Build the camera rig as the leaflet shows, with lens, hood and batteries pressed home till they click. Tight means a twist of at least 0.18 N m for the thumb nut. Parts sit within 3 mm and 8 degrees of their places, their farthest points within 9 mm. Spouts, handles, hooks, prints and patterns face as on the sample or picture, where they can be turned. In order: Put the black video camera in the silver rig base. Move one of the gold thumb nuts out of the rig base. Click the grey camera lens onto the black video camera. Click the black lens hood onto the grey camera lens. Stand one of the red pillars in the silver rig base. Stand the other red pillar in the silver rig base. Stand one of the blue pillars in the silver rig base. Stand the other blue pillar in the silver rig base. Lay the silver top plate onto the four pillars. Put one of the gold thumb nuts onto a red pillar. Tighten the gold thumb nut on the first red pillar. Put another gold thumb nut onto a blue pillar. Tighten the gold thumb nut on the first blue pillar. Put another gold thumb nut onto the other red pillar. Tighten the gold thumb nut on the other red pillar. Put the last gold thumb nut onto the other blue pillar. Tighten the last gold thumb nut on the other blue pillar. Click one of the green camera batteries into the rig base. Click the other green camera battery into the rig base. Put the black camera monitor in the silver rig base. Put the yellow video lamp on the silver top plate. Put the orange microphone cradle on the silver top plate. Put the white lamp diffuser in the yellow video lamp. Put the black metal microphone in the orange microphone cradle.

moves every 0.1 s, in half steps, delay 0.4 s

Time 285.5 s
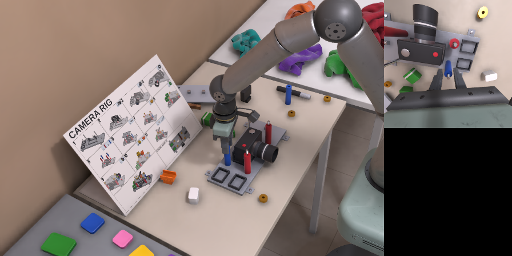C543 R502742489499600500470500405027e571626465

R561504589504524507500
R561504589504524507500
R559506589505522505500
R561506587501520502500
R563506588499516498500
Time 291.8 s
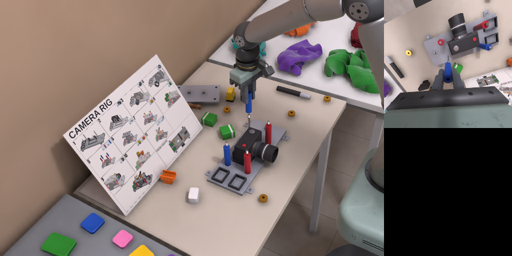C543 R520726520500600501426500433019e581621471

R500514500
R499516502
R500514500
R502514501
hold
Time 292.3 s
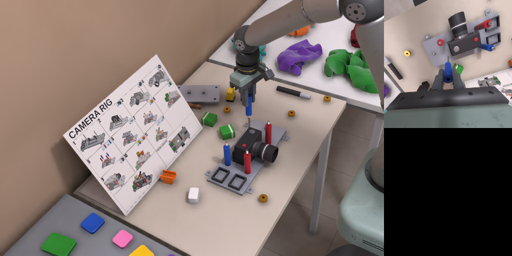C543 R520730520500600501426500432019e579622471

R500506500500500500500
hold
hold
R500504500
R500502500
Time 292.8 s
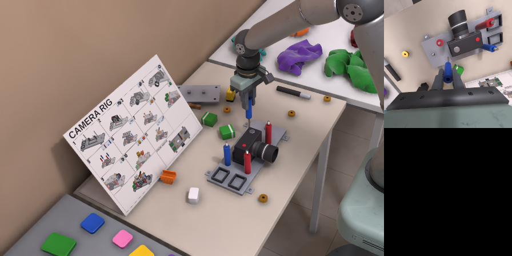C543 R520732520499600501426500432019e579623472

R499502502
R499502504
R500502500
R501502496
R503502497
R504500501
R499500502
R496500501
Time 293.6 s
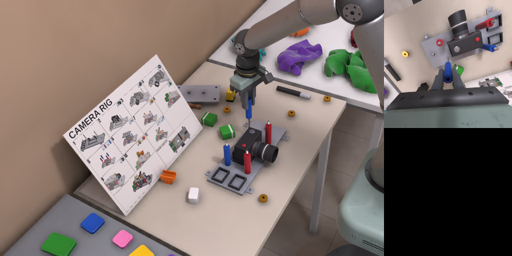C543 R520732520499600501426500433019e579623472

hold
R502500501
R502502501
hold
R500502500
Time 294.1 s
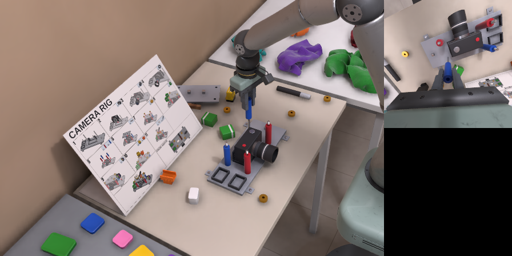C543 R520732520500600501426500432019e578623472

R500502500
hold
hold
R500512500
R500528500
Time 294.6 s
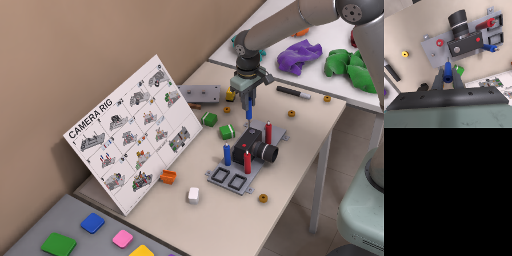C543 R520733520500600501426500432019e578623472

R499544502
R500552500
R502556501
R502554501
R499542502e473516507
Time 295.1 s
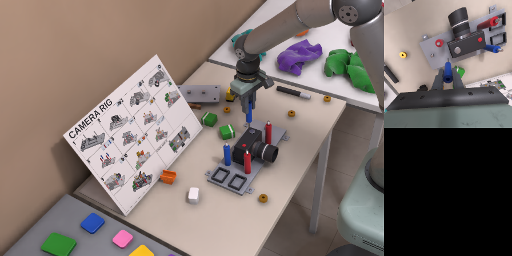C543 R520738520500600500426500432019e575625474

R499530502
R499522502
R500516500
hold
hold
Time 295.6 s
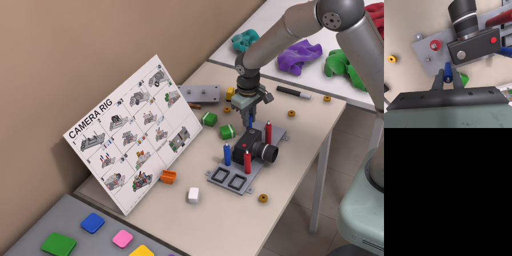C543 R520751520500600501426500433019e568629476

R500502500500500500510
R502502501500500500508
hold
R500500500
hold
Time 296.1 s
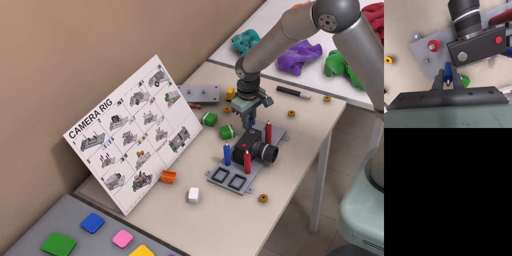C543 R520753520500600501426500433019e567630477

hold
R500482500
R498460501
R492436506
R486426515498494499500
R476452529496468493500
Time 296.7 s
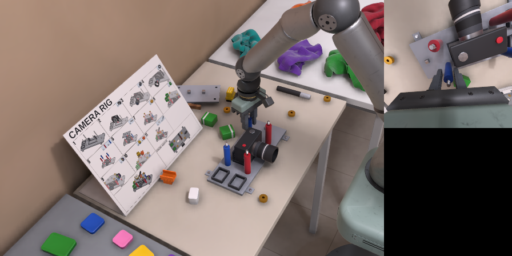C543 R520752520500600501426500433027e568629477

R468490541494440486540
R460512547491424481540
R459516551491420481538
R456518554492420483500
R455520558494420486500
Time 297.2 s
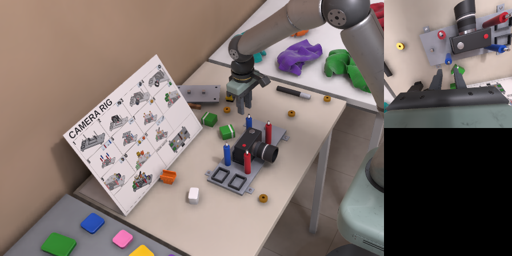C543 R515739526505600498445502417045e569629478

R449520565498418491500
R441522571501418496500
R438520576502418499500
R437520580504418501500
R439516581504416501500
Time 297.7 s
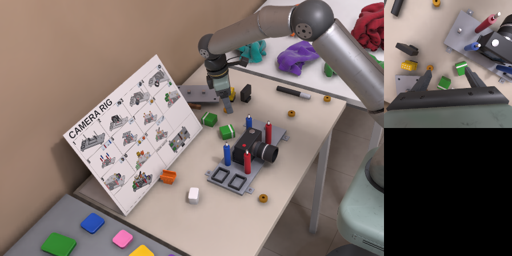C543 R502744541521598503519499402083e555646492

R441512581504416501500
R445510580502422501500
R449510573502428501500
R459514559504442501500
R471520544504458501500
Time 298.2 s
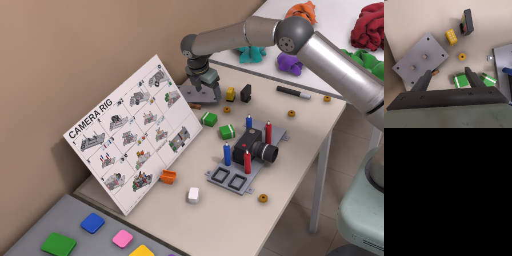C543 R485749563513597519584500445083e549663504

R484524527502478501500
R494524513
R498514506
hold
R500500500
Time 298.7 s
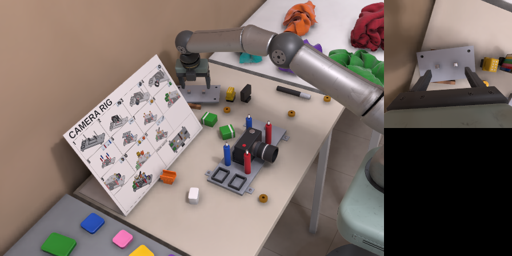C543 R476753577503597524599499489083e547679512

hold
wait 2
R499514502
R501526504502498501500
R501526504
R501516504
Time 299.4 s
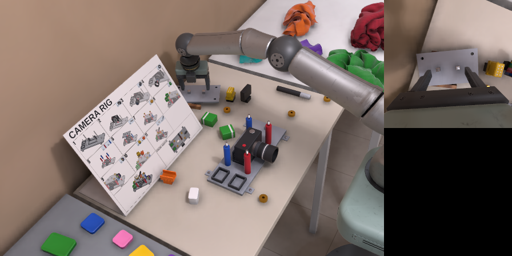C543 R476755578503597524599500489083e546680513

R499512504
R499506502
R500502500
hold
R500502500500500500474
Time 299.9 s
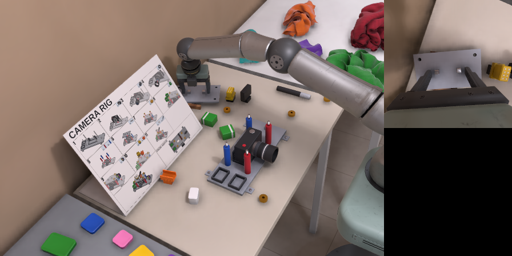C543 R476760579502597525600500490083e546683513

hold
R500500500
hold
hold
hold
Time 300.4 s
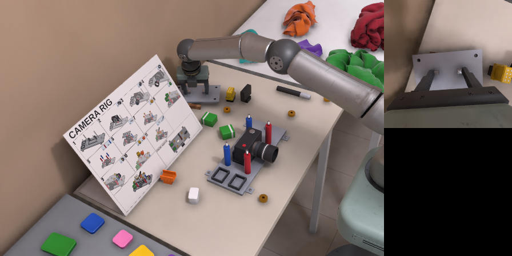C543 R476761579502597525600500490066e546683513

R501480498
R504460493500506500500
R515442469500526500500
R528438443500548500500
R533434430500558500500
R536438427500560500500
R539444426500560500500
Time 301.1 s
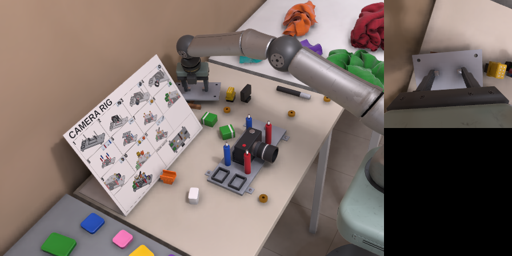C543 R477754576505597524598500481066e547677511

R540450422500560500500e510436447
R540460420500560500500
R543470418500562500500
R547480418498562499500
R548490414498560499500
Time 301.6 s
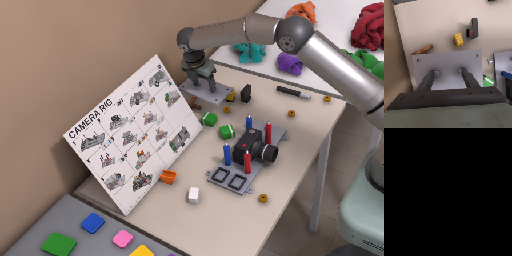C543 R488739556516597518573501431066e550655498

R549496412499560498500
R548498409498560499500
R547496411500560500500
R547492411500560500500
R545488411498562499500
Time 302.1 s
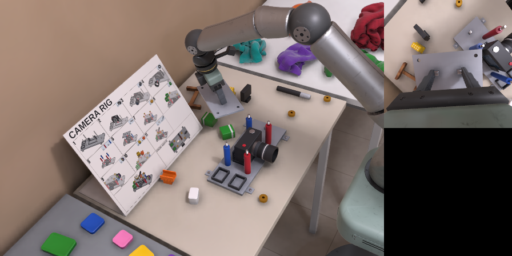C543 R501735533523597506523501403066e557641486

R543484412498560499500
R538486423500554500500
R529492438500544500500
R519506462498526499500
R507516483498510499500
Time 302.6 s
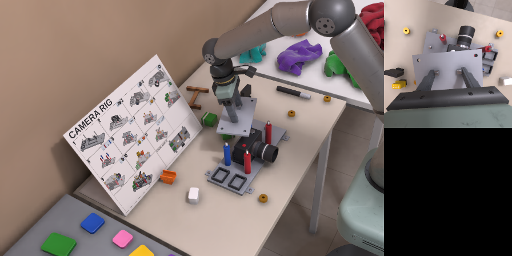C543 R513733509522597492466500406066e567629474

R501512496
hold
R500498500
hold
hold
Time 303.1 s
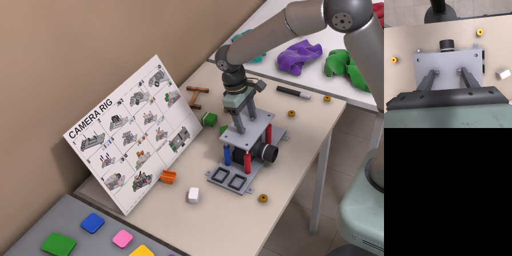C543 R518734500520597487446500416066e571626471

R502506501
R500516500
R500516500
R500512500
R500510500
R500510500
hold
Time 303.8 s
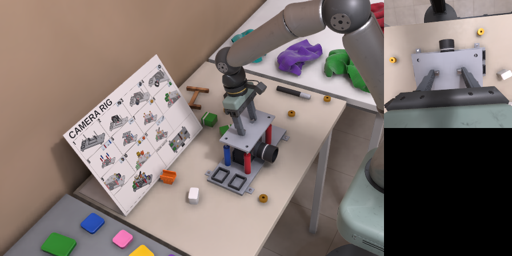C543 R518737500520597487446500416066e570627471

hold
hold
hold
R500504500
R500512500
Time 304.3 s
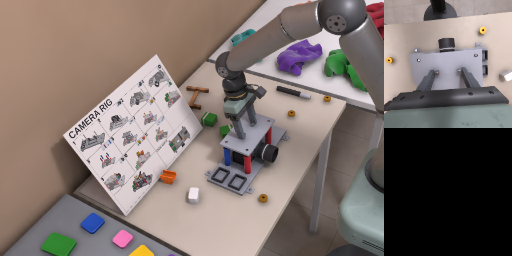C543 R518739500520597487446500416066e569628471

R500514500
R500512500
R500508500501500498500
hold
hold
R499500502500500500510
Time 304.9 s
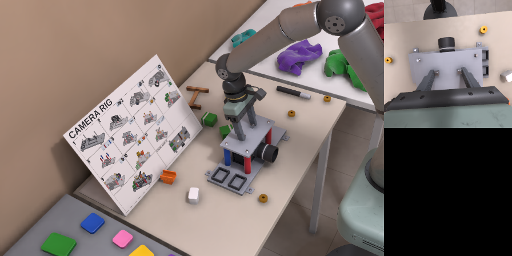C543 R518742500520597487446500416066e568629472

R500502500500500500508
hold
hold
hold
hold
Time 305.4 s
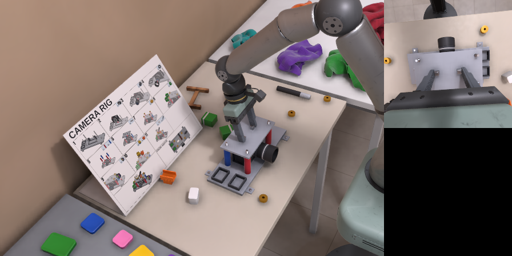C543 R518743500520597487446500416076e567629472

hold
R501486498
R501470490
R504464462501500502500
R508468432503500505468
R511484414505500505500
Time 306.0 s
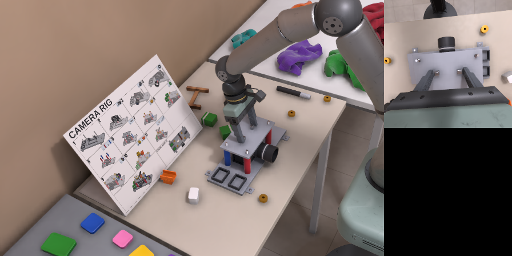C543 R518742499521597487446500416074e568629472

R508502409506500508500
R506508408508500510500
R508510409507500512500
R510522411507500512500
R510536418508500510500
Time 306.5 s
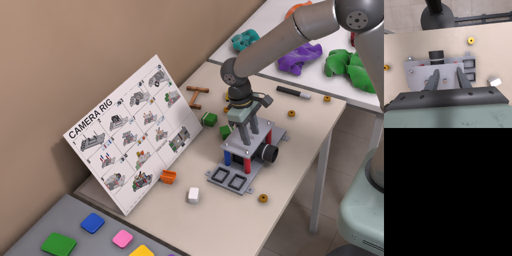C543 R520736481516598490446500416042e578622463

R512556433506500510500
R513574454506500510500
R510572470506500510500
R507562481
R505544491501500502500
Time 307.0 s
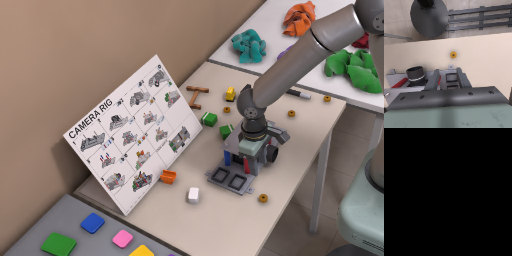C543 R523745458505600497446500416042e582620455

R501528498
R502514501
hold
hold
hold
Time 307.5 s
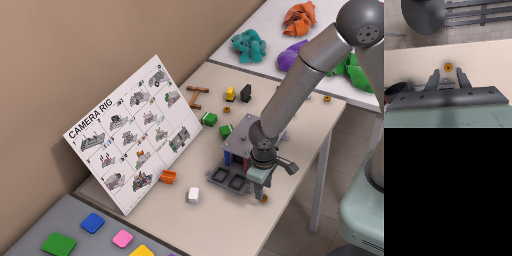C543 R525760454500600500446500416042e573624452

hold
R499514498
R499530498
R498530499
R500522500
R500514500
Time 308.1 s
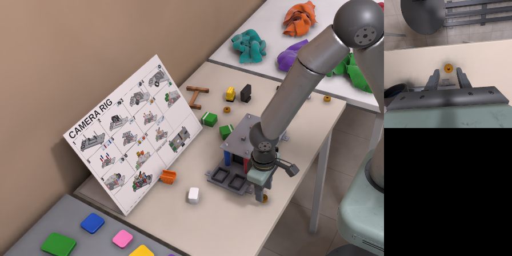C543 R525761454500600500446500416042e571625452

R500508500
hold
hold
R500500500500500500474
hold
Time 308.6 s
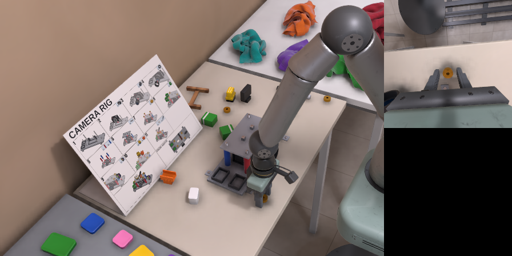C543 R525767453500600500446500416042e566628452

hold
hold
hold
hold
R499480502500500500490
R499460504499496502500
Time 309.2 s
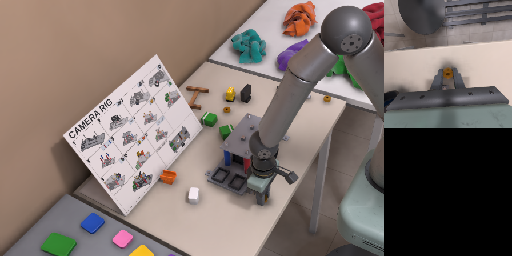C543 R525767453500600500446500416023e566628452

R496454507498468501500
R492458514496436501500
R490456520494418500500e530484533
R492454523494410500500
R490454522493406502500
R489452524493406502500
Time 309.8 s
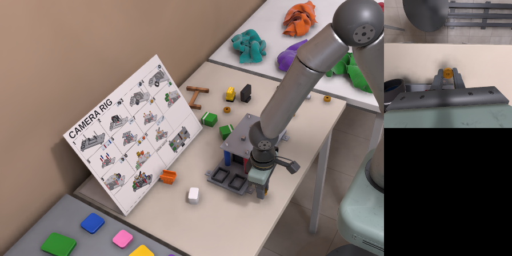C543 R524758455499600498469498405023e574623456

R490452522493406502500
R489456524495406503500
R492470529495406503500
R494484531495406503500
R496494524499406504500
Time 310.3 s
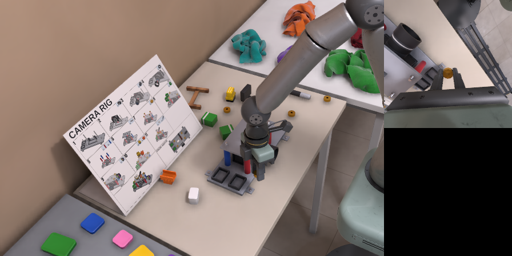C543 R521745461502600492553492416023e582620464

R496498514502406507500
R500500508502406507500
R499500510502406507500
R497500510502406507500
R496498507502408507500
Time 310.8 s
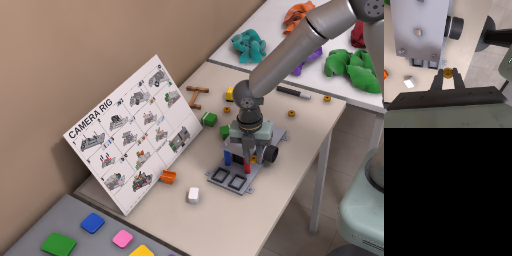C543 R520740468505600494599494490023e583620470

R496498507502414507500
R496494514502424507500
R489480534501456504500
R482470551499486502500
R487486542
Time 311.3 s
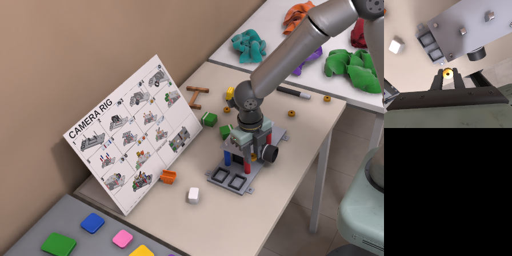C543 R519740470502600499571499570023e585620473

R494508521
R496512505
hold
hold
R500500500
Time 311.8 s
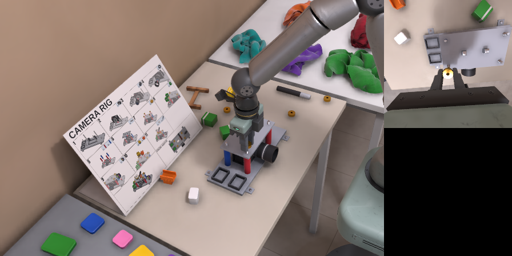C543 R516737480500600500556501583023e586621477

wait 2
R502508501
R502514499
R501516498
R500514500
R500512500
R500512500
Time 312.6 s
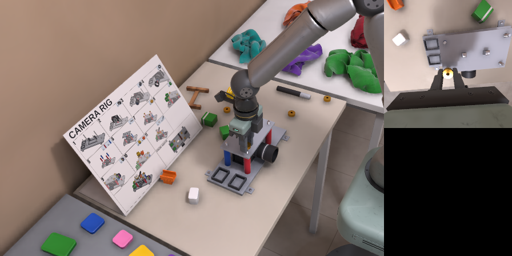C543 R516739480500600500556500583023e585622478

R500508500
hold
hold
R500502500500532500500
R500502500500566500500
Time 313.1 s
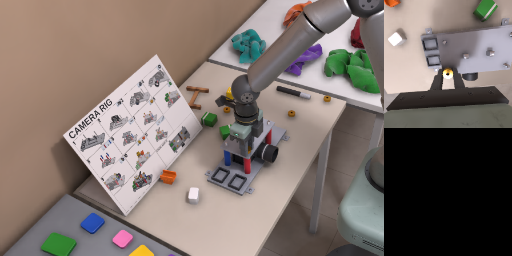C543 R516742480500600500556500583023e583622479

R500502500500588500500
R500502500500602500500
R500502500501608498500
R500502500501608498500
R500502500500608500500
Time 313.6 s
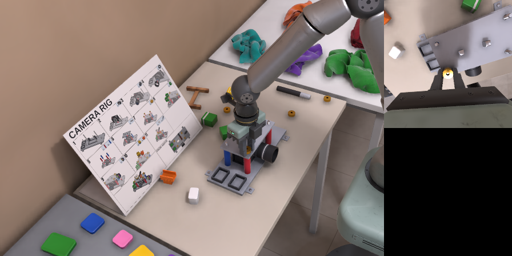C543 R516742479500600500585501553023e582622476

R500502500500608500500
R500502500500610500500
R500502500500608500500
R500502500500608500500
R500502500500608500500
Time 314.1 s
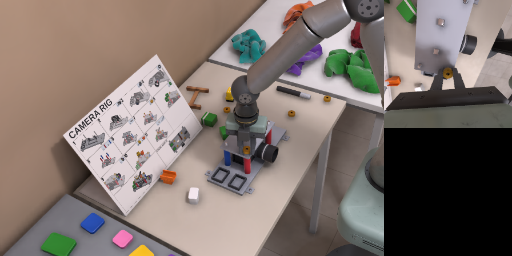C543 R516742479500600500589500455023e581621470

R500502500500608500500
R500502500500610500500e490500475
R500502500500608500500
R500502500500608500500
R500502500500608500500
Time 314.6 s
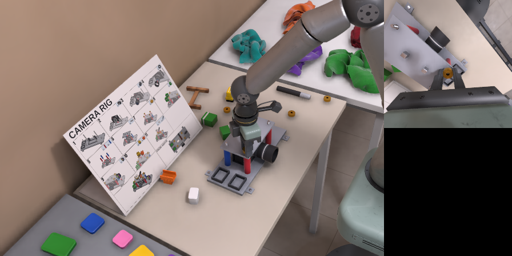C543 R516742480500600500507500400023e580621465

R500502500500606500500
R500502500500608500500
R500502500500608500500
R500502500500608500500
R500502500500608500500
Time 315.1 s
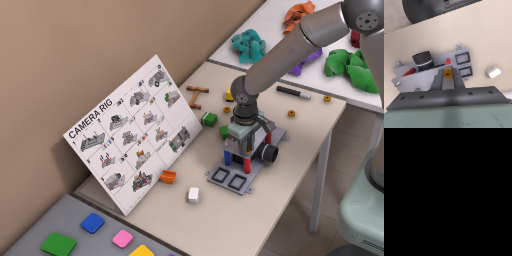C543 R516742480500600500418500442023e578621460

R500502500500608500500
R500502500500608500500
R500502500500606500500
R500502500500606500500
R500502500500608500500
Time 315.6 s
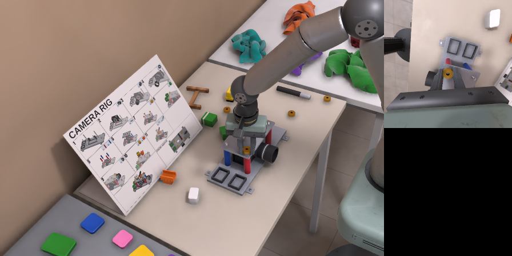C543 R516742480500600500409500541023e577622454

R500502500500606500500
R500502500502594501500
R500502500500576500510
R500502500500544500500
hold
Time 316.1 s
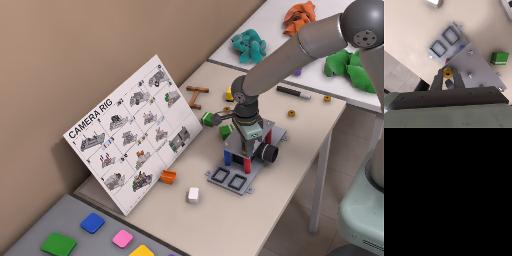C543 R516742480500600500487500599023e575623448

hold
R500498500500500500500
hold
hold
hold
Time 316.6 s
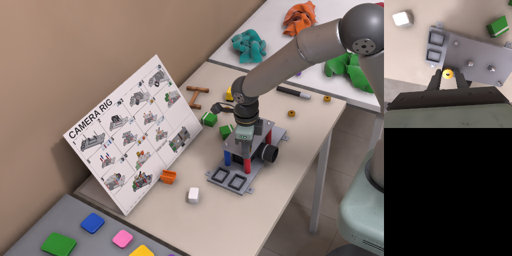C543 R516743480500600500523500597033e574624445

R500500500500468500500
R500500500500434500500
R499500502500412500500
R500502500500400500500
R500500500500396500500
R500500500500394500500
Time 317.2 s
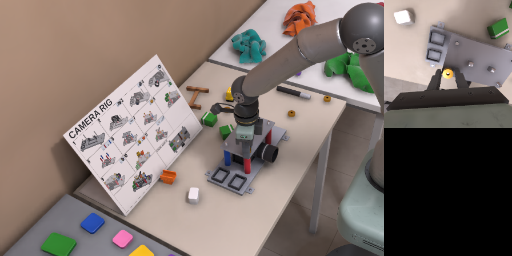C543 R516742479500600500507500600033e575623447

R500500500500394500500
R500500500500394500500
R500500500500394500500
R498500501500394500500
R498500501498394499500
